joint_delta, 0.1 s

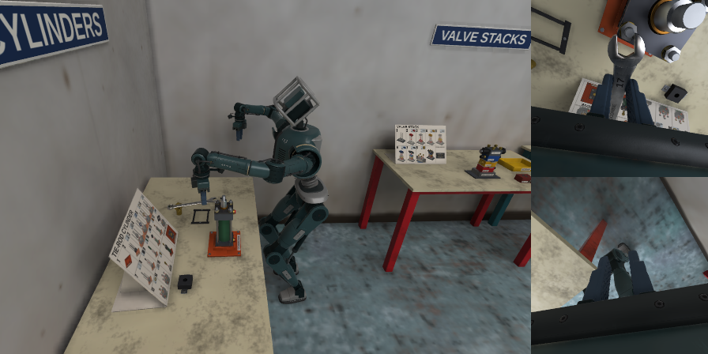R joints 132 85 -114 122 -78 103 68, 333 -378 215, 1 -1 -100, -51 -86 0, 25. L joints 112 51 -105 65 102 -99 22, 538 408 239, -1 -1 -100, -15 99 0, 19. Torso joints 350. Base. Camera 459 1514 967, -15 -86 -48, -99 14 5

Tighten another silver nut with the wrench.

R500501500500500500500500 L486495501484495511475481 B500500500
